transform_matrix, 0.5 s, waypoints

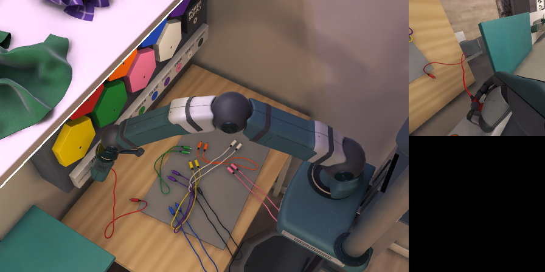R 707 256 296, 46 -44 -77, 2 87 -49, 2, tips 18 33 107, 19 54 109, 7 46 63. Base. Camera 95 681 1493, 27 -48 -83, -86 -51 1
matrix: -0.885 0.020 0.464 0.707 -0.212 0.871 -0.442 0.256 -0.414 -0.490 -0.767 0.296; gripper: 0.002; thumb: 0.018 0.033 0.107; index: 0.019 0.054 0.109; middle: 0.007 0.046 0.063
base: 0.000 0.000 0.000

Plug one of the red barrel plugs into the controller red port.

matrix: -0.884 0.021 0.467 0.712 -0.211 0.873 -0.440 0.258 -0.417 -0.488 -0.767 0.301; gripper: 0.000; thumb: 0.019 0.050 0.098; index: 0.024 0.033 0.091
